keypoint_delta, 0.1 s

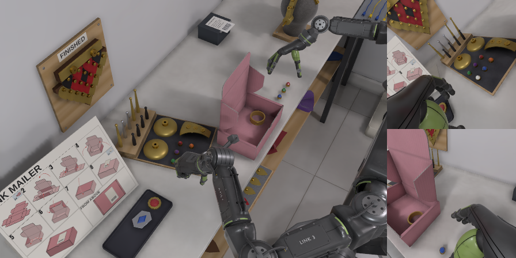R 355 1135 1211, -8 84 -54, -96 8 27, 96, tips 15 -12 123, 21 104 125, 4 106 125, -12 106 122, -28 104 102. L -4 1135 734, 0 100 -1, 80 -1 -61, 60, tips 15 -10 124, 24 -84 125, 7 -84 126, -10 -40 66, -22 -39 60. Base. Camera 1262, 0 77 63, 100 0 0

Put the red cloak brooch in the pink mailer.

R500500500t500500499i500502500m500500500r500500500l500499501 L440505479500501495497500505t500500500i500500500m500500500r500500500l500500500
